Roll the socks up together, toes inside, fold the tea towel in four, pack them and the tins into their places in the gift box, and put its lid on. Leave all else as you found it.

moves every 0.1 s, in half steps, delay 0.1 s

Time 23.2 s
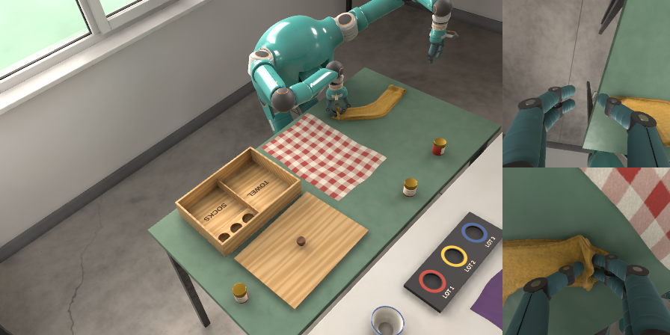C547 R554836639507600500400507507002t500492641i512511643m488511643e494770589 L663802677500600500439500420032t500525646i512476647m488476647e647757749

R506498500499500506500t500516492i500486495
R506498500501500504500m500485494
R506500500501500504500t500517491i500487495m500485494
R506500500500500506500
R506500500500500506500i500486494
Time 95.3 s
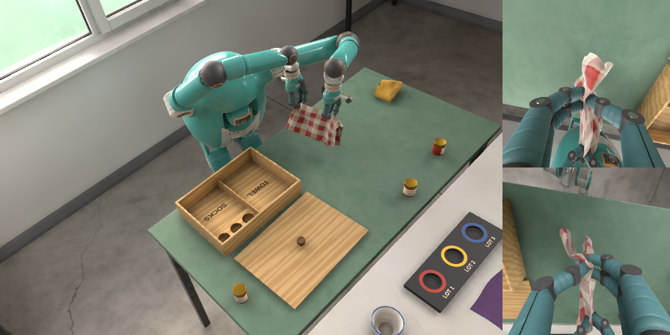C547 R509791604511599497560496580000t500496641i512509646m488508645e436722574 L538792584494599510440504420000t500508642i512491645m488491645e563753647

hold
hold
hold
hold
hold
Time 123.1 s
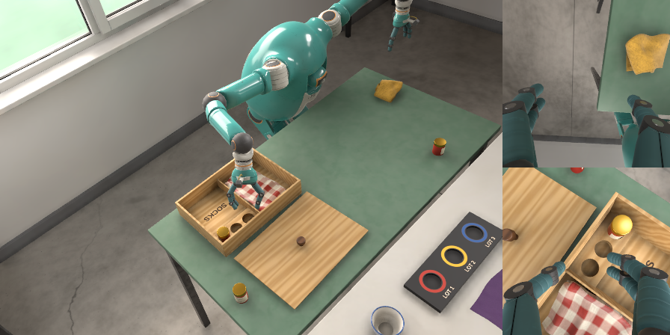C547 R456809496494592461401499513061t500460645i512538646m488539646e428765586 L632798710500600500429500430124t500571646i512430647m488430647e617756781

R601502540502480499500e508498492
R601502540500480500500e514494487
R603502540500478500500e519494482
R603500540500478498500e524492477
R601500540500480498500e527492476
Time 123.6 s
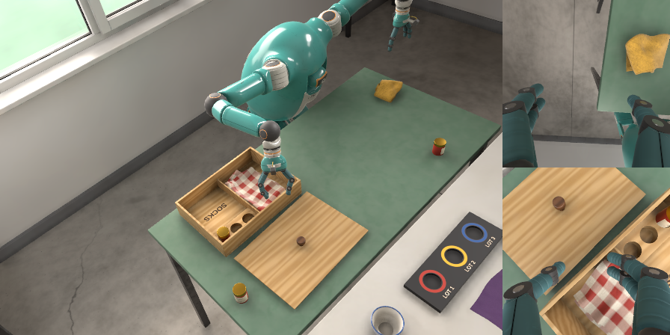C547 R484810508501592460400499494062t500460645i512539646m488539646e430764584 L632798710500600500429500430124t500571646i512430647m488430647e617756781

R601502540500480498500
R601502540502480500500
R601502540502480500500
R599502539500480498500
R601500540500478498500
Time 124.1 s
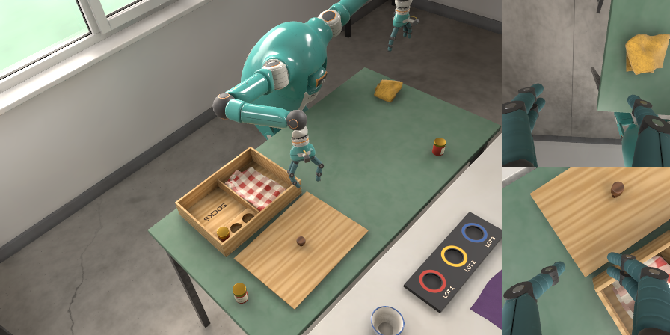C547 R512810519509592462403499475062t500460645i512539646m488539646e441760576 L632798710500600500429500430124t500571646i512430647m488430647e617756781

R601500540500478500500
R601502540500480500500
R602502538500480498500
R600500538500480498500
R601500540500480500500e575480480
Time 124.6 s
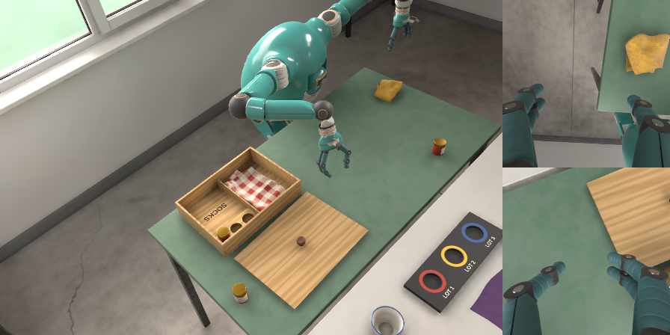C547 R540810531517592464410500457062t500460645i512539646m488539646e457756568 L632798710500600500429500430124t500571646i512430647m488430647e617756781

R601502540500480500500e581480483
R602500538499480498500e580484487
R601502540500480498500e583490490
R601500540500478500500e586490495
R601502540500478500500e584490501
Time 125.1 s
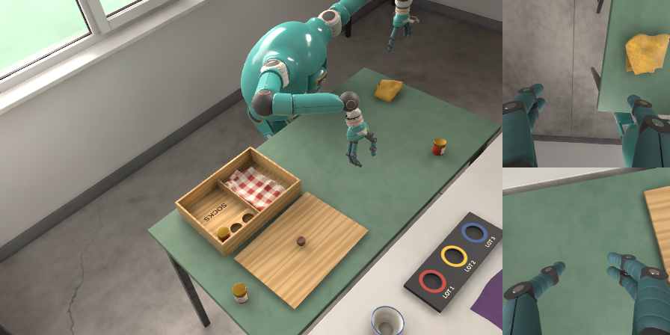C547 R565811541523592467419500442062t500460645i512539646m488539646e480752564 L632798710500600500429500430124t500571646i512430647m488430647e617756781

R601502540499480498500
R602500538499480498500
R602500538500480500500
R601500540500480500500
R601502540500480498500
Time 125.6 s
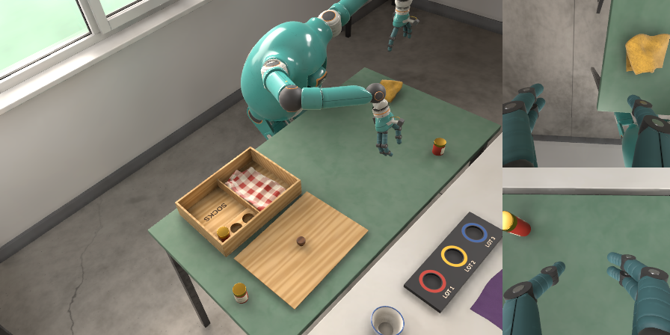C547 R596811553529592473433500426062t500460645i512539646m488539646e505751566 L632798710500600500429500430124t500571646i512430647m488430647e617756781

R601502540500480498500
R601500540499480498500e588512537
R601500540499478498500e590510545
R600500538499478498500
R602500538500480498500
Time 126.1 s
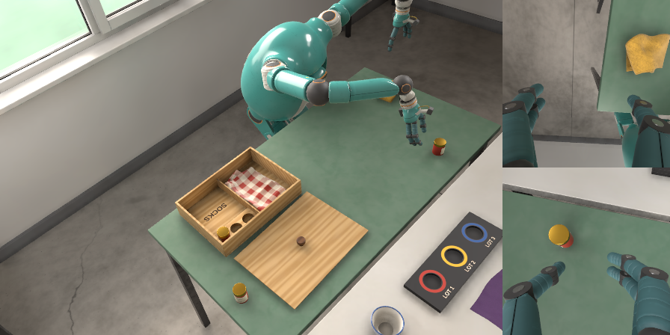C547 R622811564534592479447500415062t500460645i512539646m488539646e530754576 L632798710500600500429500430124t500571646i512430647m488430647e617756781

R579502530500486500500
R536502513
R506498500499498498500
hold
hold
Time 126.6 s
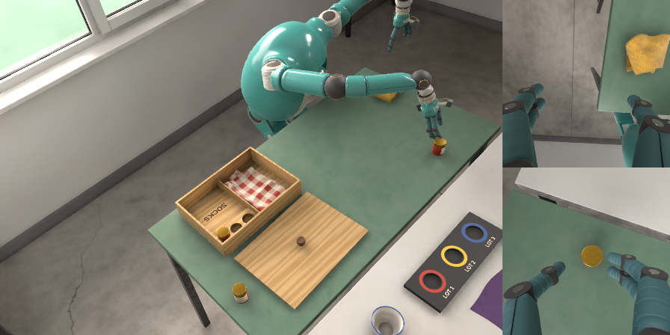C547 R641811571537591483459500409062t500460645i512539646m488539646e544759586 L632798710500600500429500430124t500571646i512430647m488430647e617756781

R506522491
R510544484
R511554482
R510548484
R507542489
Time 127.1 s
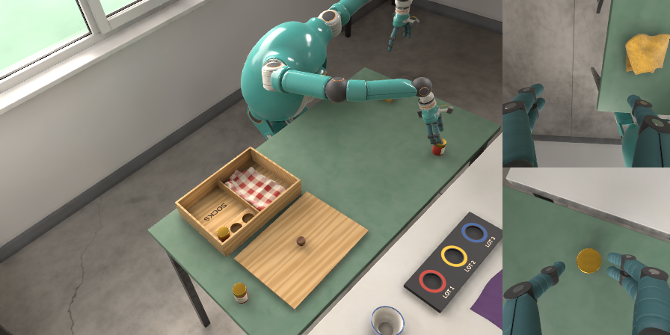C547 R642819568537591483459500409062t500460645i512539646m488539646e546764587 L632798710500600500429500430124t500571646i512430647m488430647e617756781

R503536497
R500520498
R500506500
hold
Rt500508500i500492500m500492500
Rt500512500i500488500m500488500
